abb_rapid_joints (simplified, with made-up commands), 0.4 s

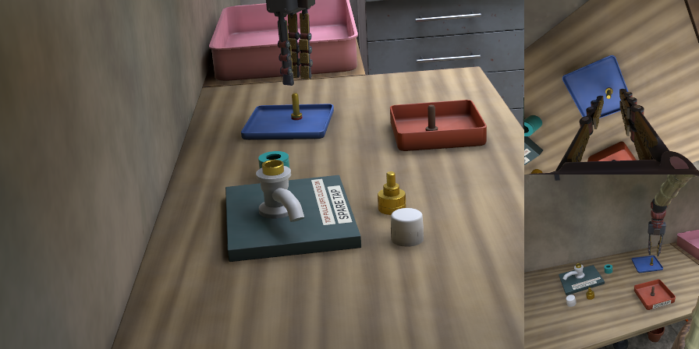R joints -1 48 20 61 0 49 -164, 775 21 98, 1 0 -100, -25 -97 -1, 34. Torso joints 312. Camera 341 1535 559, 30 -87 -39, -95 -29 -9
MoveAbsJ [-1.4,48.3,20.3,61.4,0.3,48.8,-164.4], v10, fine, tool0;
g_MoveTo 33.7;
Set_torso [312.1];

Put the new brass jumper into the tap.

MoveAbsJ [-2.0,50.2,20.8,60.5,0.3,47.3,-163.8], v60, fine, tool0;
